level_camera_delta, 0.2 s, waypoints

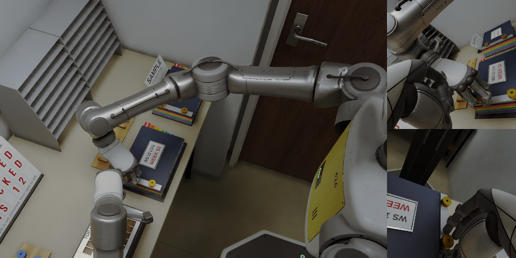R -123 1063 559, -1 100 -1, 74 0 -68, 24, tips 15 31 134, 26 71 136, 6 71 135, -11 43 71. L -136 968 458, -5 96 26, 20 27 -94, 0, tips 25 -69 93, 24 -58 110, 6 -43 69, -11 -41 63. Base. Camera 1128, 6 82 57, 100 -8 0

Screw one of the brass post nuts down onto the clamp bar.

R501499499501487499499t500500500i500500500m500500500r500500500 L500500499t499501507i499508466m500500500r500500500 B500500500
